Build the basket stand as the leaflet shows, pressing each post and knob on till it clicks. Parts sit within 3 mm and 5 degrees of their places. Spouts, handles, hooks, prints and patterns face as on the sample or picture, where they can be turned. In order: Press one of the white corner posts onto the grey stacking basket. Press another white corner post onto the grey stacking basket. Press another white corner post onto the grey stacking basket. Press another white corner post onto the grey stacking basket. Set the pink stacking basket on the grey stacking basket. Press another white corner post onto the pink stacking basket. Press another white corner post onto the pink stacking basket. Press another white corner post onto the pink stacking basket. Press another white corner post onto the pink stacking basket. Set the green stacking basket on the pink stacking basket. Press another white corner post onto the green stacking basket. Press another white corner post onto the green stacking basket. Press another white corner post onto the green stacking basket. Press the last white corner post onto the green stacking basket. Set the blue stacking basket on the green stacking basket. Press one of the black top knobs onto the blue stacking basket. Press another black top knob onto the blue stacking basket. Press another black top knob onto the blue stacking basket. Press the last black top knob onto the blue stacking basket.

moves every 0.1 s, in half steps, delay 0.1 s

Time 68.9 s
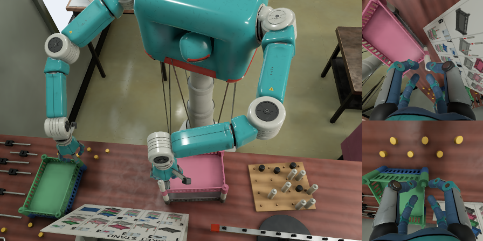C558 R373756377493599491561498421035t500476623i524500623m500524623r476500623e381672447 L480716337500600500511500401025t500519622i519500622m500481622r480500622e548654353

L603534505t500502501i503500501m500498501r498500501
L601538505m500498501
L600538502500502500500
L602538503t500501500r499500500
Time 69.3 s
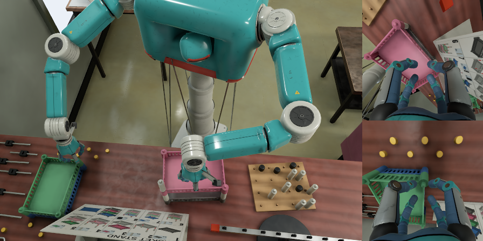C558 R374756377493599491561498421035t500476623i524500623m500524623r476500623e381672447 L502723337500600500511500401031t500522623i522500623m500478623r478500623e570656350

L601538505
L600538504
L600538504
L602538503
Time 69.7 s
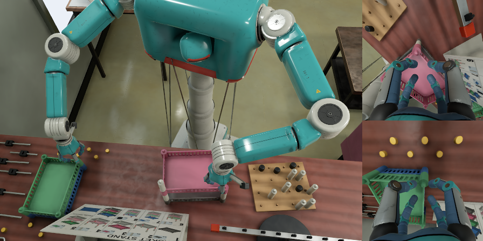C558 R374756377493599491561498421035t500476623i524500623m500524623r476500623e381672447 L523732338499600500510500401032t500523623i522500623m500477623r478500623e589658354

L602538503
L601540505e565490529
L600538504e564488533
L600538502e558492534
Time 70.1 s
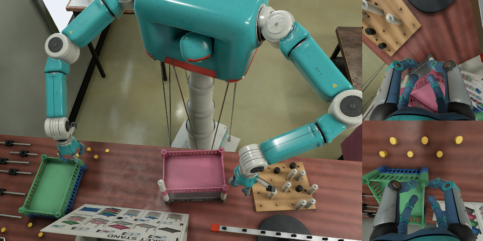C558 R374756377493599491561498421035t500476623i524500623m500524623r476500623e381672447 L545741338500600500510500401032t500523623i522500623m500477623r477500623e606657360

L600538502
L601540505
L596542503
L577544503
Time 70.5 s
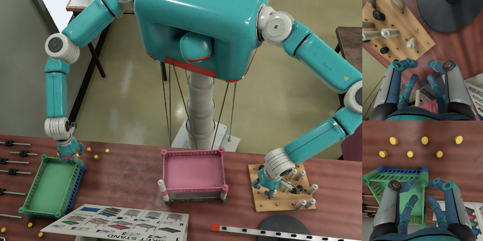C558 R374756377493599491561498421035t500476623i524500623m500524623r476500623e381672447 L567750339500600500510500401032t500523623i522500623m500477623r477500623e618656368

L555540502
L529528500
L510514500
hold
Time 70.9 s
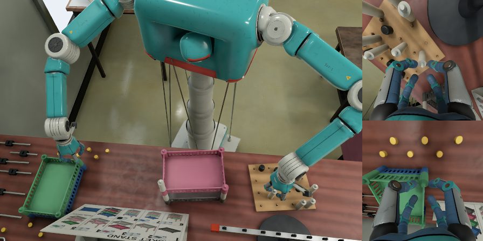C558 R374756377493599491561498421035t500476623i524500623m500524623r476500623e381672447 L577758339499600500510500401032t500523623i522500623m500477623r477500623e622657371

hold
L500498502
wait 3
L500514502
L500532502
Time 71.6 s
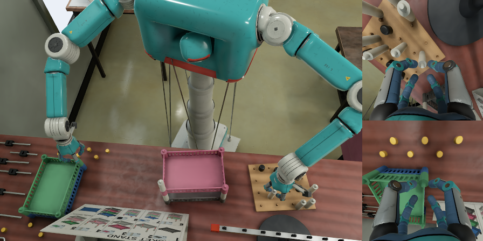C558 R374756377493599491561498421035t500476623i524500623m500524623r476500623e381672447 L577758339500600500510500401032t500523623i522500623m500477623r477500623e622658371

L500542502
L500538500
L500522502
hold
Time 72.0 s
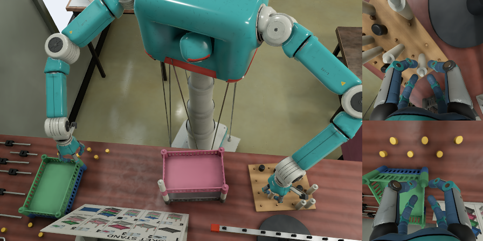C558 R374756377493599491561498421035t500476623i524500623m500524623r476500623e381672447 L577767339500600500510500401032t500523623i522500623m500477623r477500623e619663371

hold
Lt500496500i496500500m500504500r504500500
Lt500489500i489500500m500511500r511500500
Lt500491496i487500495m500514494r513500495
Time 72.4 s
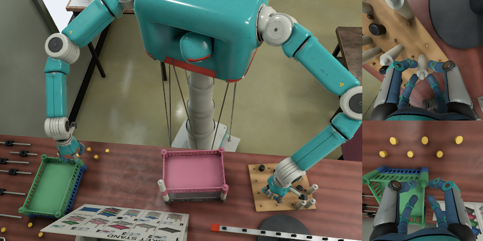C558 R374756377493599491561498421035t500476623i524500623m500524623r476500623e381672447 L577768339500600500510500401028t500520623i521500623m500479623r479500623e619664371

Lt500498500i498500500m500503500r502500500
Lt500494497i492500496m500509496r508500496
Lt500480489i473500483m500527483r526500483
Lt500470477i460500464m500540463r539500465
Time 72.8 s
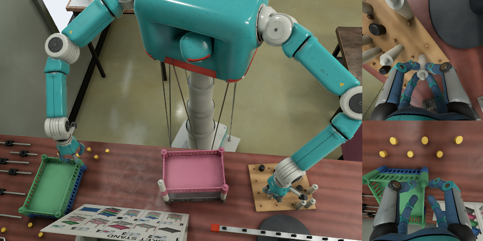C558 R374756377493599491561498421035t500476623i524500623m500524623r476500623e381672447 L577768339500600500510500401016t500515622i515500622m500485623r485500622e619664371

Lt500468473i458500458m500542456r541500458
Lm500542457r541500459
Lr540500460
Lt500469474
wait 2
L500480502
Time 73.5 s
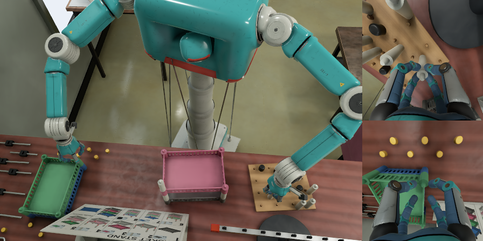C558 R374756377493599491561498421035t500476623i524500623m500524623r476500623e381672447 L577767339500600500510500401014t500513621i514500622m500486622r486500621e619664371

L500460502
L502434500
L502414500
L500398502e521434509
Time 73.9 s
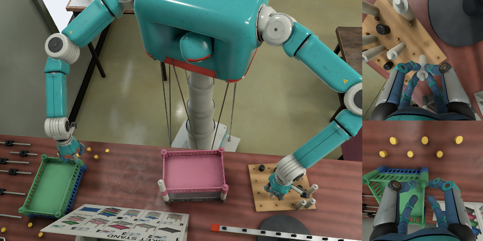C558 R374756377493599491561498421035t500476623i524500623m500524623r476500623e381672447 L577762339500600500510500401014t500513621i514500622m500486622r486500621e621659371

L495394505e518432510
L477398511
L455410516
L431432525
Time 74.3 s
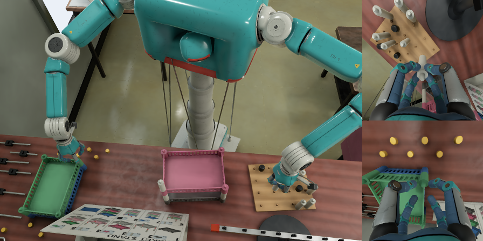C558 R374756377493599491561498421035t500476623i524500623m500524623r476500623e381672447 L574738340500600500510500401014t500513621i514500622m500486622r486500621e625645374

L413454529
L402470533
L402478535
L399480537e433522452
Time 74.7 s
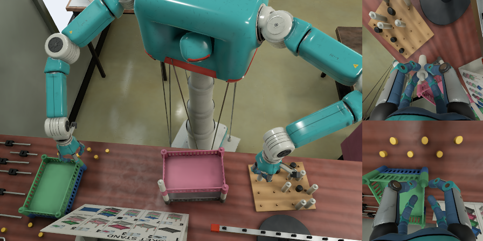C558 R374756377493599491561498421035t500476623i524500623m500524623r476500623e381672447 L557728346500600500510500401014t500513621i514500622m500486622r486500621e620646368

Re499492496 L400480535e426522454
L399480537
L402480535
L402480535
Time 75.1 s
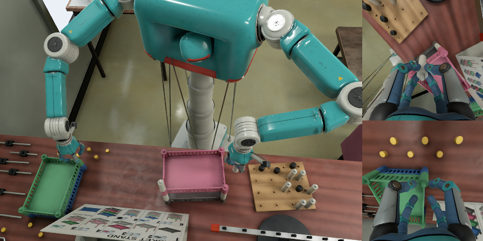C558 R373755377493599491561498421035t500476623i524500623m500524623r476500623e381671447 L535724353500600500510500401014t500513621i514500622m500486622r486500621e605651359

L400480535
L399480537
L401480537
L401480537
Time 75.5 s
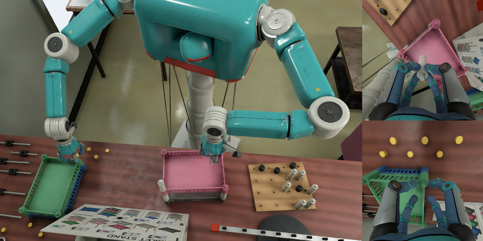C558 R374756377493599491561498421035t500476623i524500623m500524623r476500623e381671447 L513720360500600500510500401014t500513621i514500622m500486622r486500621e585656352

L401480537e392502496
L402480535e393494502
L402480535
L401486537
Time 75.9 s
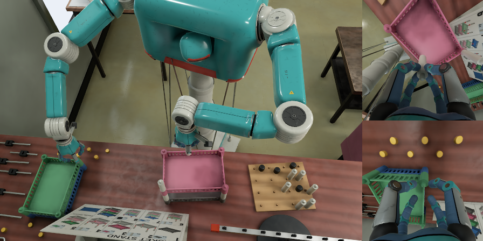C558 R374756377493599491561498421035t500476623i524500623m500524623r476500623e381671446 L492716367500600500510500401014t500513621i514500622m500486622r486500621e562656351

L404496535
L428518527
L455536516
L482530508
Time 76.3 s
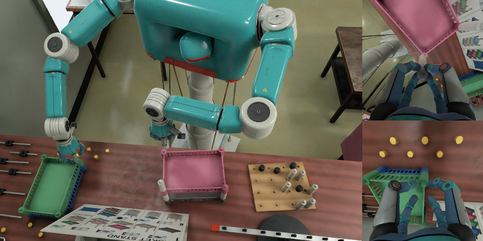C558 R373756377493599491561498421035t500476623i524500623m500524623r476500623e381671446 L472717374500600500510500401014t500513621i514500622m500486622r486500621e542657355

L495514503
hold
L502500502
hold
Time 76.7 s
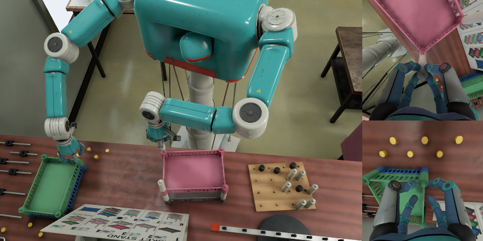C558 R374756377493599491561498421035t500476623i524500623m500524623r476500623e381671446 L470721375500600500510500401014t500513621i514500622m500486622r486500621e539660357

hold
L502510500
L502524502
L502526502
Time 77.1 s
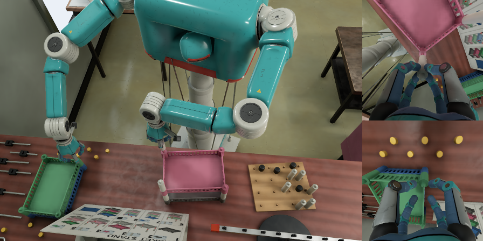C558 R374756377493599491561498421035t500476623i524500623m500524623r476500623e381671446 L470723375500600500510500401014t500513621i514500622m500486622r486500621e539661357

L502520502
L500516502
L500516502
L502516500
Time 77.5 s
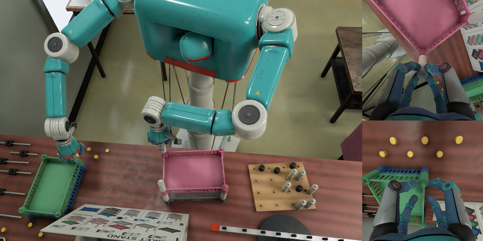C558 R374756377493599491561498421035t500476623i524500623m500524623r476500623e381671446 L470728375500600500510500401014t500513621i514500622m500486622r486500621e539664358

L502516500
L502520500
L502526500500498498500
L504528501
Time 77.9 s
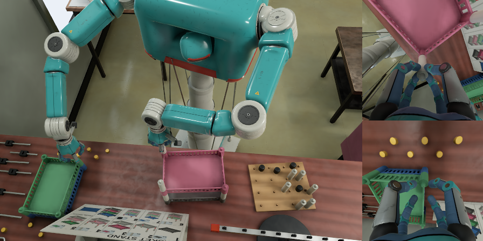C558 R374755377493599491561498421035t500476623i524500623m500524623r476500623e381671446 L469730375499600500510500400013t500513621i514500621m500486622r486500621e539665358

hold
hold
L502508502
L502492502
L502490502
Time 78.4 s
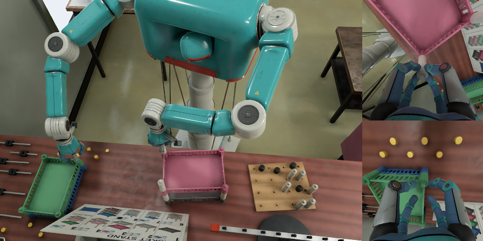C558 R374756377493599491561498421035t500476623i524500623m500524623r476500623e381671446 L470730375500600500511500401013t500513621i514500621m500486622r486500621e539665358

L502490502
hold
hold
hold
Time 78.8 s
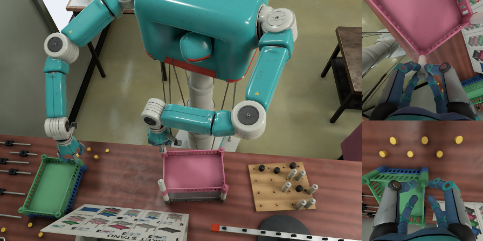C558 R374756377493599491561498421035t500476623i524500623m500524623r476500623e381671446 L470729375500600500511500401013t500513621i514500621m500486622r487500621e539664358

L500500502t500476484i467500474m500534474r532500475
L500502502t500492496i488500494m500512494r511500494
L502502502t500501500i501500500m500499500r499500500
Lt500502500i502500500m500498500r498500500
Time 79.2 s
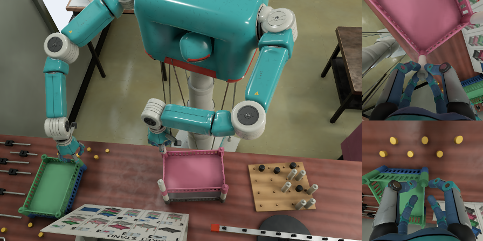C558 R374756377493599491561498421035t500476623i524500623m500524623r476500623e381671446 L469730375500600500511500401015t500514622i514500622m500486622r486500622e539665358

Lt500503499i502500499m500498499r498500499
Lt500503500i503500500m500497500r497500500
Lt500503500i503500500m500497500
Lt500501500i502500500m500498500r498500500
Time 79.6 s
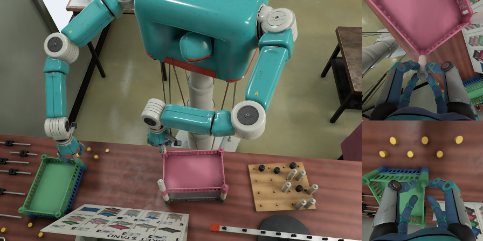C558 R374756377493599491561498421035t500476623i524500623m500524623r476500623e381671446 L470730375500600500511500401021t500517622i517500622m500482622r483500621e539665358

L500494502t500502500i503500500m500497500r498500500
L500476502t500503501i503500501r497500501
L504454501m500498501
L517432498t500502501i502500501m500498501r498500501
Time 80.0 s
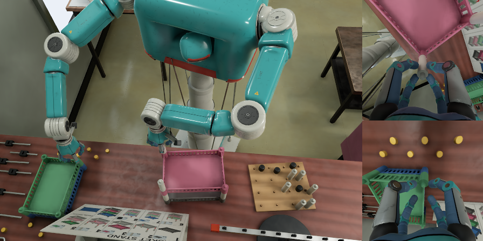C558 R374756377493599491561498421035t500476623i524500623m500524623r476500623e381671446 L470730375500600500511500401026t500519622i520500622m500480622r481500622e539664358

L534422495r498500501
L565450486
L593488478500502500500t500501500
L606516477
